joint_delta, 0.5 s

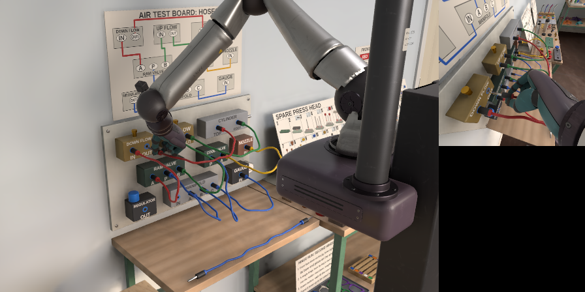R joints -4 56 38 96 92 -71 14, 591 147 1150, 58 9 -81, -3 -99 -14, 1, tips 15 36 124, 16 60 126, 7 45 63, -10 43 56, -22 42 51. Torso joints 965. Base. Camera -405 790 1604, 71 -61 -35, -66 -75 0

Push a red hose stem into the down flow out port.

R492517493458506489497499t504520493i503479492m500500500r500500500l500500500 B500500500
